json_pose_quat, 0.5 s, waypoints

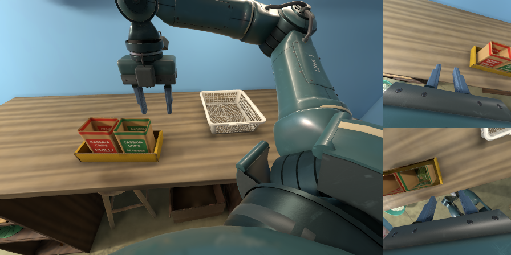R 387 -196 213, 0 0 -100, -66 -75 0, 54. L 582 208 177, 56 -46 -69, -63 -77 0, 30. Base. Head -41 40. Camera 93 -56 410, 57 -51 -64, -66 -75 0
{"right": {"position": [0.387, -0.196, 0.213], "rotation": [0.000, 0.936, -0.351, 0.001], "gripper": 0.054}, "left": {"position": [0.582, 0.208, 0.177], "rotation": [0.135, 0.865, -0.309, 0.371], "gripper": 0.030}, "base": [0.000, 0.000, 0.000], "head": [-0.723, 0.699]}

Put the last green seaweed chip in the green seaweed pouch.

{"done": true}
